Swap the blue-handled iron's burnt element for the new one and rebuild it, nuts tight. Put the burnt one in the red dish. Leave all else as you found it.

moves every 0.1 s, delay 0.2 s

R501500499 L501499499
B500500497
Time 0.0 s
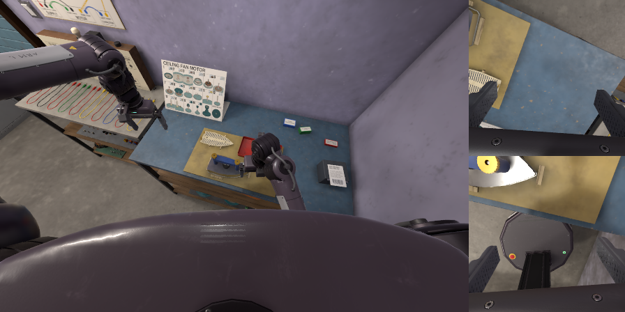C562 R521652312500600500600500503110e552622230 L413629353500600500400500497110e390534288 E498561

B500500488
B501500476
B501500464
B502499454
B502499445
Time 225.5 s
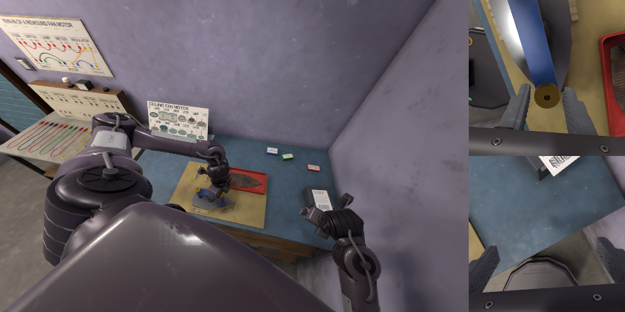C551 R575653294520594528581500441110e556625192 L483677333500600500531500595036e417573328 E536551

L500499499500442500500e501502500
L501499499500442500500
L501499499500441500500
L500500498500441500500
L500500499500442500500
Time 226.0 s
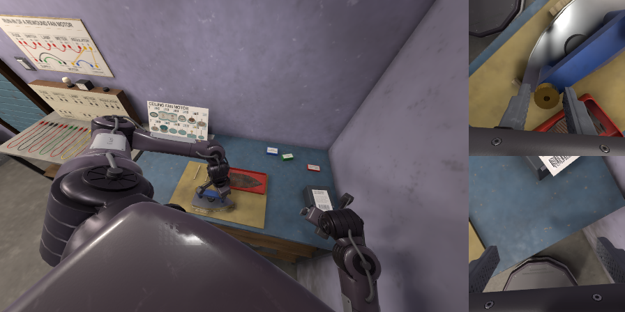C551 R575653294520594528581500441110e556625192 L483676333500600500429500570036e416575327 E536551

L500499499500446500464
L500499499501466500500
hold
hold
hold
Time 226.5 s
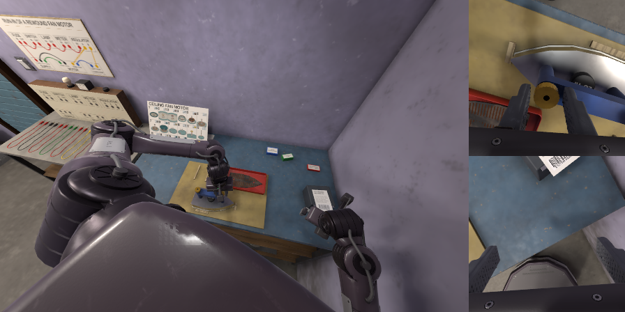C551 R575652294520594528581500441110e556625192 L483677333500600500400500492032e416576326 E536551

hold
L500499498500504500500e502497503
L500499498500525500500
L500499498500547500500
L500499498500556500500
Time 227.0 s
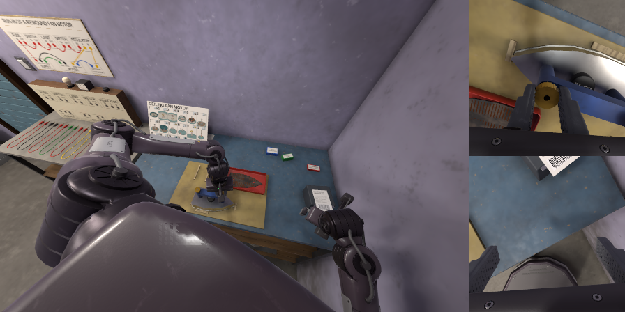C551 R575652294520594528581500441110e556625192 L483677333500600501400500500025e416575326 E536551

L500499498500558500500
L500499498500558501500
L500499498500558501500
L500499498500558501500e504496504
L500499498500559501500
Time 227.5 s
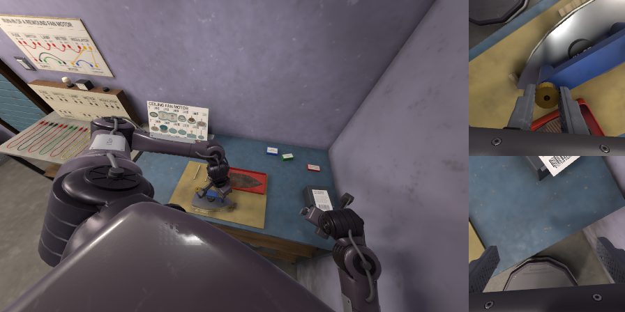C551 R575652294520594528581500441110e556625192 L483677333500600500451500587025e416574327 E536551

L500499499500559501500
L500499499500558500500
L500499499500558500500
L500499499500558500500e504495504
L500499499500558500500
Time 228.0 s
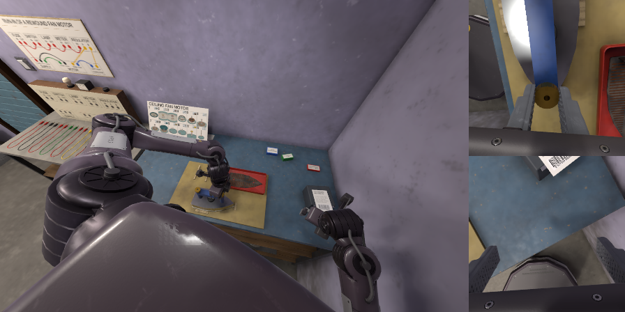C551 R575653294520594528581500441110e556625192 L483677333500600500557500582025e417572328 E536551

L500499499500559500500
L500499499500559500500
L500499499500558500500
L500499499501558500500
L500499499501559500500e504495504
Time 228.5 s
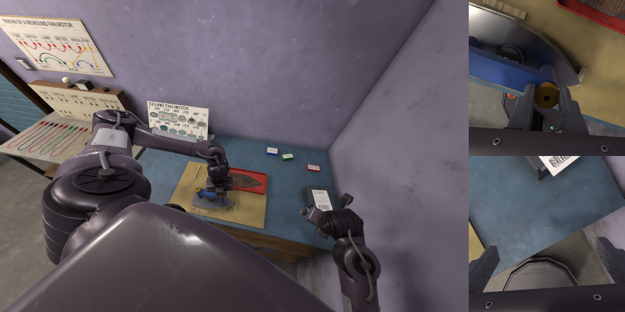C551 R575653294520594528581500441110e556625192 L483677333500600500599500485025e418570330 E536551

L500499499500558500500
L500499499500558500500
L500499499500558500500
L500499499500559500500
L500499499500559500500
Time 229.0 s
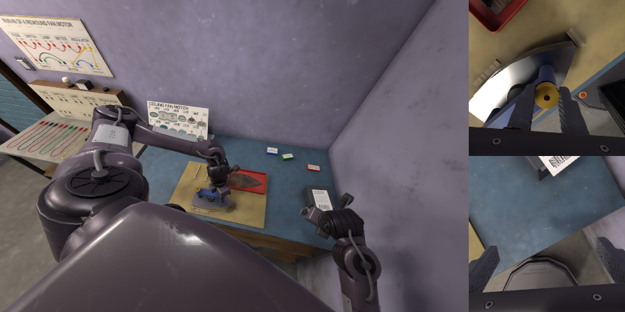C551 R575652294520594528581500441110e556625192 L483677333500600500531500405025e419568331 E536551

L500499498501558500500e506494504
L500499498501558500500
L500499498500554500511
L500499498500534500500
L500499498501512500500
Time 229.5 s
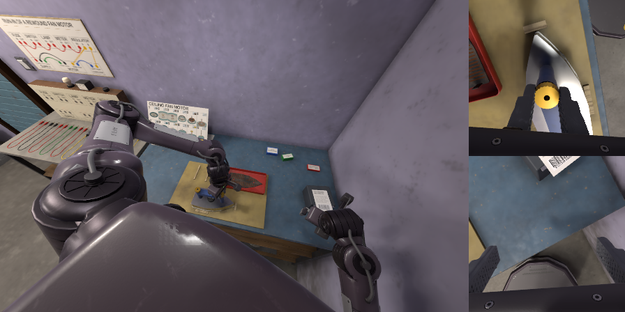C551 R575653294520594528581500441110e556625192 L483677333500600500429500430025e421565332 E536551

hold
L500499499500500500500
hold
hold
hold
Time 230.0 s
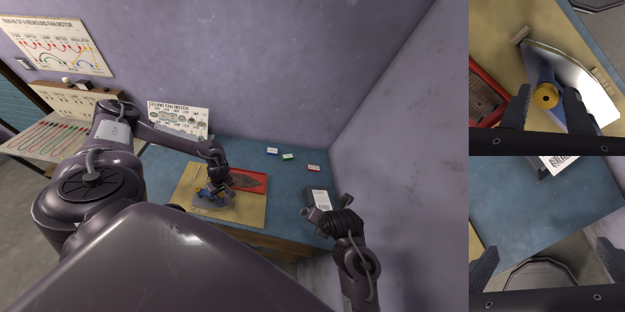C551 R575653294520594528581500441110e556625192 L483677333500600500416500446036e421565333 E536551

L501499499500475500500
L500499498500450500500
L499500498500442500500
L500500499500442500500
L501499499500442500500
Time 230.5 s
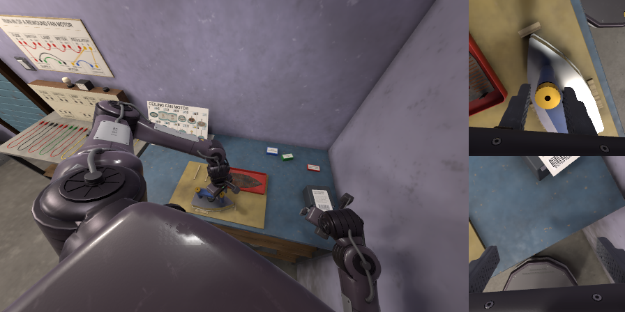C551 R575653294520594528581500441110e556625192 L482677333500600500451500413036e420567332 E536551

L500499499500442500500e500503499
L500499499500442500500
L500499499501442500500
L500499498501442500500
L500499498500441500500
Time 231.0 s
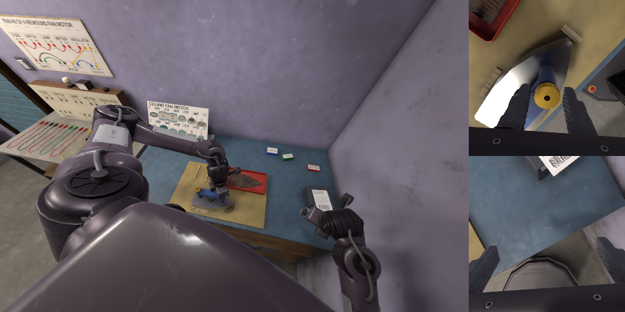C551 R575653294520594528581500441110e556625192 L483677333500600500556500417036e419569330 E536551

L500499498500441500500e501502500
L500499499500442500500
L501499499500442500500
L500500499500442500500
L501500499500442500500
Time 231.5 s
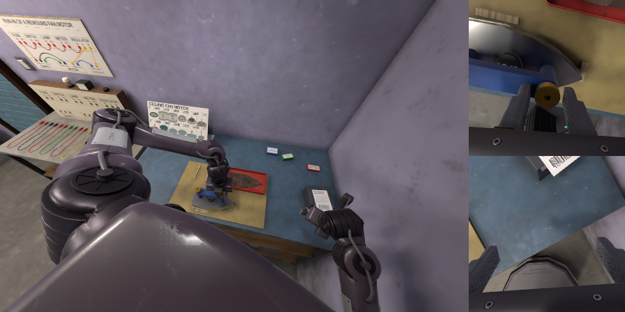C551 R575653294520594528581500441110e556625192 L483677333500600500599500514036e418571329 E536551

L500499499500442500500
L500499498500441500500
L500499498500441500500e500501500
L500499499500442500500
L500499499500442500500
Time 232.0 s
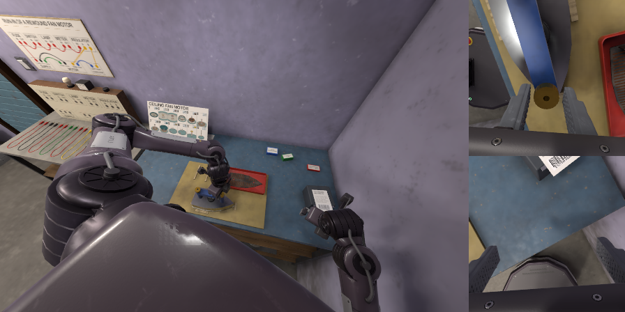C551 R575653294520594528581500441110e556625192 L483677333500600500531500595036e417573328 E536551

L500499498500442500500
L501499499500442500500
L500499499500442500500
L500499498500442500500
L500499498500441500500e501501500
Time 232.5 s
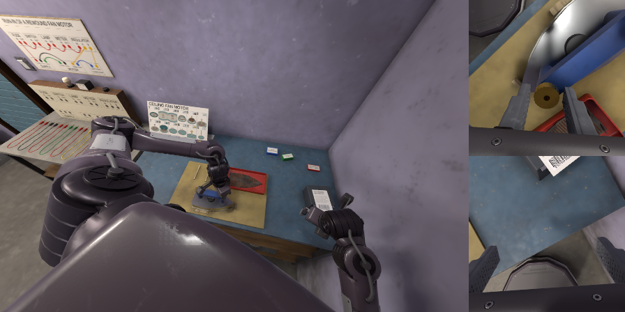C551 R575653294520594528581500441110e556625192 L483677333500600500429500570036e416575327 E536551

L501499499500445500464
L501499500501466500500
hold
L500499498500499500500
hold
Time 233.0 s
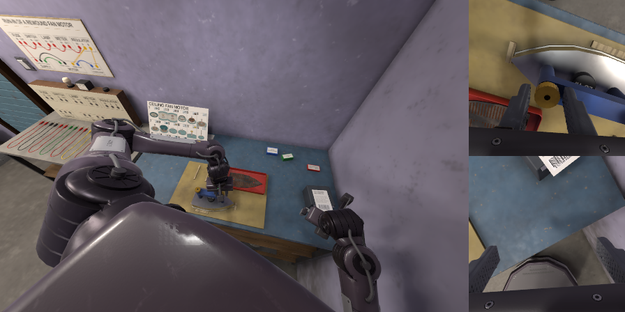C551 R575653294520594528581500441110e556625192 L483677333500600500400500492034e416576326 E536551

hold
L500499498500504500500
L500499498500525500500
L500499498500547500500
L500499498500556500500
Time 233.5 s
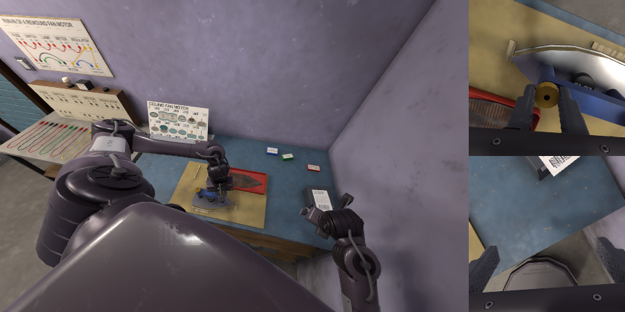C551 R575653294520594528581500441110e556625192 L483677333500600500400500500025e416575326 E536551

L500499498500558500500
L500499498500558500500
L500499498500558501500
L500499499500559501500e504495505
L500499499500559500500
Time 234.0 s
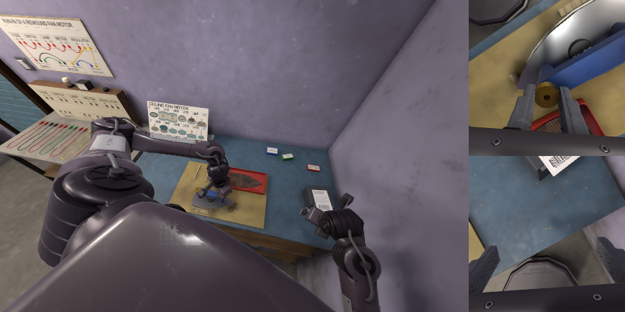C551 R575653294520594528581500441110e556625192 L483677333500600500451500587025e416574327 E536551

L499499499500558500500
L499499499500558501500
L499500499500558501500
L500500499500558500500
L500500499501558500500e504495504
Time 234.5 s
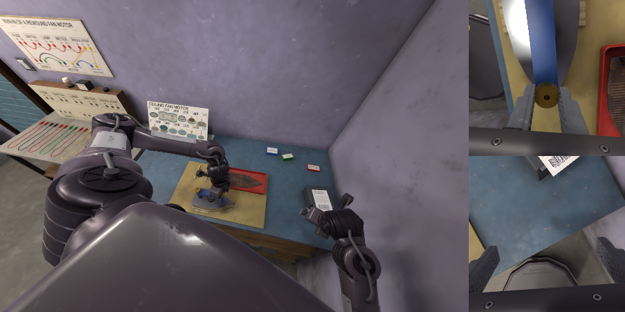C551 R575653294520594528581500441110e556625192 L483677333500600500557500582025e417572329 E536551

L500500499501559500500
L500500499500559500500
L500500499500558500500
L500500499501558500500
L500500499501558500500
